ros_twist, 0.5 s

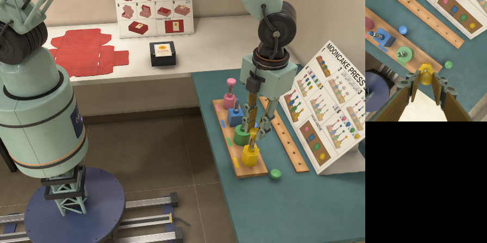R 732 -293 968, 1 0 -100, 49 -87 0, 32. Base. Camera 417 -946 1627, 10 73 -67, 99 -14 0

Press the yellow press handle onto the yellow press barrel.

twist: {linear: {x: -0.001, y: 0.000, z: -0.030}, angular: {x: 0.00, y: 0.00, z: 0.00}}
gripper: {position: 0.023}
cmd_vel: {linear: {x: 0.000, y: 0.000}, angular: {z: 0.000}}
